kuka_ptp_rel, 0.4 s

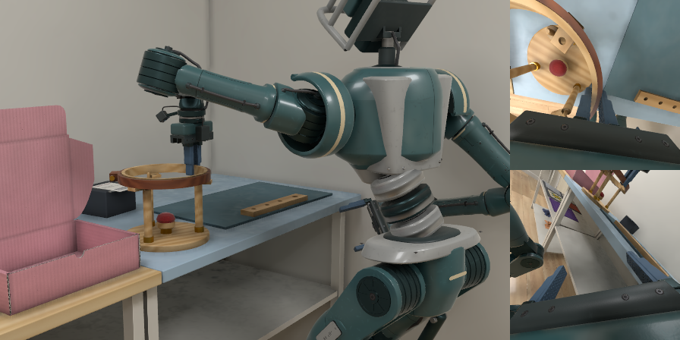R joints -45 24 3 121 -73 52 -152, 238 -128 766, 44 88 -19, 62 -14 77, 110. L joints 127 60 -125 115 -75 81 63, 404 281 956, 0 0 -100, 27 -96 0, 14. Torso joints 339. Base. Camera -899 1139 1240, 76 -62 -18, -63 -78 0

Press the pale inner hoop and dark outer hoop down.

L: PTP_REL {A1 1.12, A2 -0.02, A3 0.98, A4 -0.49, A5 1.28, A6 1.74, A7 -0.34}
L: GRIP(0.0)
